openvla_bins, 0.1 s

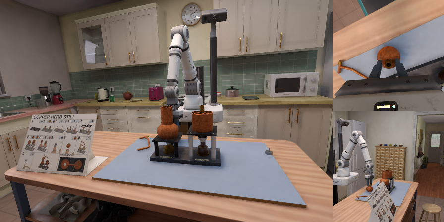R 44 110 999, 6 98 20, 81 7 -58, 38. Base. Camera 402, -7 -98 -20

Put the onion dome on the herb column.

128 128 128 128 128 128 31 128 128 128
